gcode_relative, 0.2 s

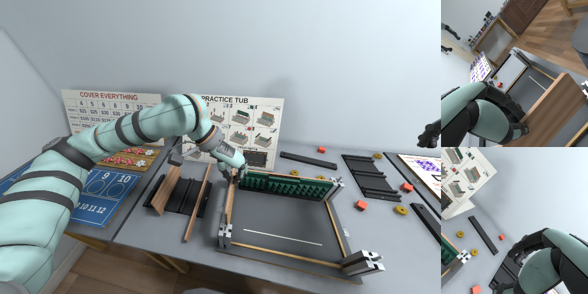R 429 -326 322, 0 0 -100, 100 0 0, 40, tips 12 13 105, 20 66 105, 6 66 105. L 400 43 196, 4 -2 -100, 5 100 -2, 1, tips 13 -32 104, 20 -46 105, 6 -45 105. Base. Camera 169 17 516, 72 17 -67, 20 -98 -3

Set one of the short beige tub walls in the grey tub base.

T2 G91 G1 X0.0 Y0.0 Z-10.9 A0.0 B0.0 C0.0 S0.0
